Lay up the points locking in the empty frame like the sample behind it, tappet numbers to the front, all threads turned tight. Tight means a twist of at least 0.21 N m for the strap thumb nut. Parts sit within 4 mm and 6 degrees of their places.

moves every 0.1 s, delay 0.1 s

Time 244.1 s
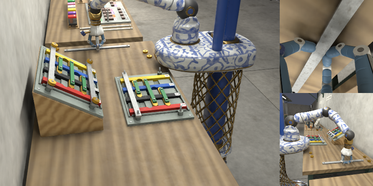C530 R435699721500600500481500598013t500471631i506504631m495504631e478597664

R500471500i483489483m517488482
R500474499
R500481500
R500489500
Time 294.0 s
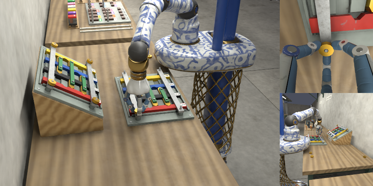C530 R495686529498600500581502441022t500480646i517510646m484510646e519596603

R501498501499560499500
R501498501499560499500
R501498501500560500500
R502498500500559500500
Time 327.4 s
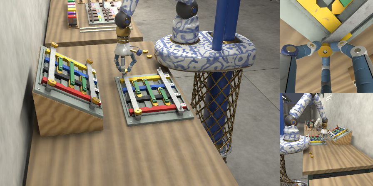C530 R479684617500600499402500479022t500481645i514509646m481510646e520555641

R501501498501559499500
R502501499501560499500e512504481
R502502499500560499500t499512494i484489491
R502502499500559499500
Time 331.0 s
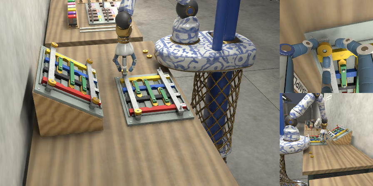C530 R480685617501600500596499471036t500474646i523513646m478513646e506559661

R500500500499478500500t500504500i496498500m504497500
R500500500t500499500i496498500
Ri496498500m504497500
R500500500500500500500i496498500m504498500
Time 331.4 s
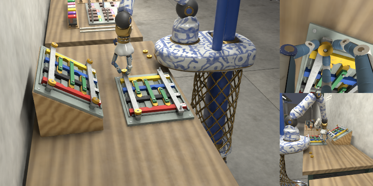C530 R480685617501600500600499501029t500475647i518511646m482511646e505559663

R500500500i500501500m504498500
Rt500502499i497498498m503498498
R500500500500514500500t500509497i489494494m510494494
R499500500501538500500t500512496i485491492m514492492
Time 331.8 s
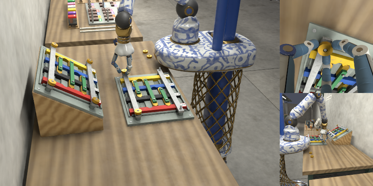C530 R480685617501600500600499501027t500475646i518510647m484509647e505559663

R498499500501554500500t500509497i487494494m511493494
R498499500501559500500t500509496i485493493m513491493
R499499501500559500500t500510496i483492492m514489492
R500499501500560500500t500511495i481491490m516488490
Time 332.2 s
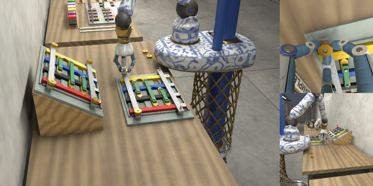C530 R480685617501600500570500429023t500478645i517509646m485510646e509557655

R500499501501560500500t500513494i479490488m518487488
R500499501501560500500i480490489e513496483
R500498502500560499500
R501498502500560499500
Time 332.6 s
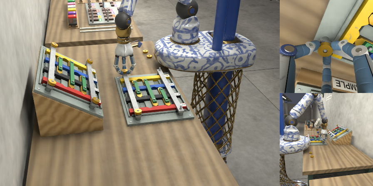C530 R479685617500600500499500400023t500478645i516509646m485510646e513556650

R501499502501559499500
R502499502501559499500
R502498502501560499500
R503498501501560499500
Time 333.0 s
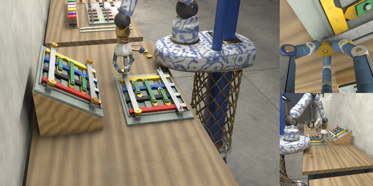C530 R479685617500600500421500438023t500478645i516509646m485510646e517555645

R503499501501560499500t500512495i479491488m518485488
R503499501501560499500m517486489
R503499501501560499500
R503499500501559499500m518485488e514502483
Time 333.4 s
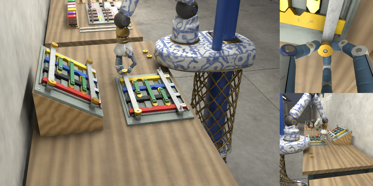C530 R478685617500600500406500534023t500479645i515510646m485511646e522556637

R503499500501559499500
R503499499501560499500
R503499499501560499500t500506498i489495495m509492495
R502499499501559500500t500499500i500499500m501500500
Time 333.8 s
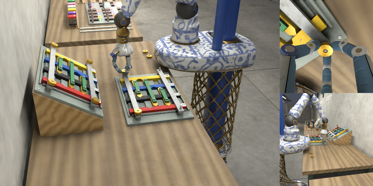C530 R478685618501600500468500595023t500479645i515511646m485511646e527558630

R502498499500533500500i501500500m499500500
R502499499500486500500t500498500i501501500m499500500
R501499500500452500500t500498500i500501499m498500499
R500499500499441500500t500497500i500500499m498501499
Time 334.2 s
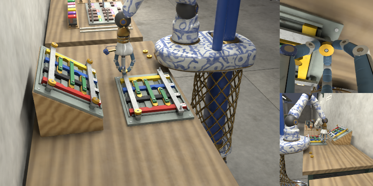C530 R479684618500600500485500599028t500477646i519513647m483512647e528557631

R500499500499440500500t500497500i502501499m497502499
R500500500499440501500t500499500m497502500
R500500500499440501500i502501499m498501500
R500499500500440500500i503501500m497501500
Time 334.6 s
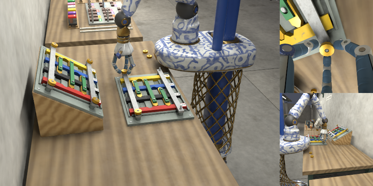C530 R479684617500600500419500559033t500474646i520513646m480513646e524556636

R500499500500441500500t500499501i503501501m497500501
R500500500499441500500t500498501i503500501m497500501
R500500500499441500500
R500500500500440500500
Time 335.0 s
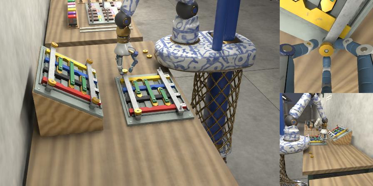C530 R479684617500600500407500463038t500473646i523514647m477514647e519555643

R500499500500440500500t500499500m499500500
R501499500499441500500
R500500501499441500500
R500500500500441500500
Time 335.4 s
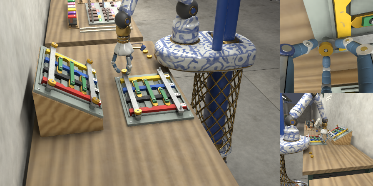C530 R479684617500600500460500408039t500472646i524514647m476514647e516555648

R500500500500441500500
R500500500499441500500
R500500500499441500500
R500500500500440501500
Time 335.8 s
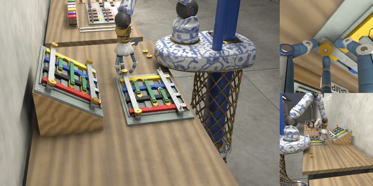C530 R479684617501600500556500417039t500472646i524514647m476514647e510557656

R500501500500440501500t500505500i496498500m504497500
R500501500500441500500
R500500500500454500500t500505500i496497500m505498500
R500500500499478500500t500505500i496497500m505498500
